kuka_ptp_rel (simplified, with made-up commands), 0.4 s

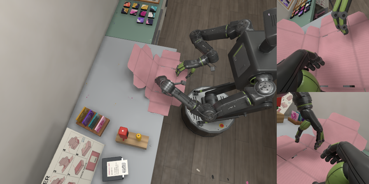R joints 52 22 -71 134 0 -99 86, 425 13 932, 41 30 -86, 91 -8 40, 59, tips 15 10 124, 21 84 125, 4 84 125, -13 84 121, -27 87 109. L joints 62 17 -35 70 71 -95 -44, 559 88 912, -4 4 -100, -16 99 5, 69, tips 15 -5 125, 21 -88 126, 4 -88 125, -12 -89 121, -27 -88 109. Torso joints 361. Base. Camera 717 649 2025, 1 -43 -90, -100 1 -1

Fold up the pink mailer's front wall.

R: PTP_REL {A1 -5.13, A2 9.64, A3 -25.22, A4 0.94, A5 -41.06, A6 18.85, A7 6.69}
R: GRIP(59.6)
L: PTP_REL {A1 3.60, A2 -3.56, A3 -4.16, A4 -9.90, A5 7.40, A6 -1.49, A7 -17.63}
L: GRIP(69.2)
